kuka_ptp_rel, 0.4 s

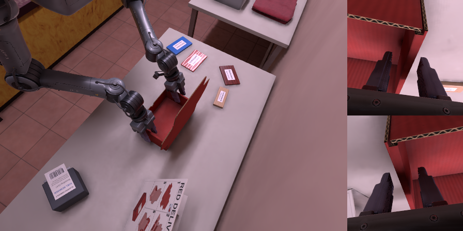R joints -17 6 -32 98 31 -55 3, 354 -123 863, 41 -3 -91, 3 100 -2, 42. L joints -16 11 -33 98 25 -57 10, 358 130 863, 41 1 -91, 1 100 2, 42. Torso joints 638. Base. Camera 571 -433 1732, -18 45 -87, 85 51 9

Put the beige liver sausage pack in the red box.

R: PTP_REL {A1 -5.04, A2 -2.45, A3 12.08, A4 13.46, A5 -12.67, A6 -14.38, A7 -7.87}
R: GRIP(49.7)
L: PTP_REL {A1 -0.22, A2 -3.07, A3 12.30, A4 9.35, A5 -12.19, A6 -18.53, A7 -6.66}
L: GRIP(54.4)
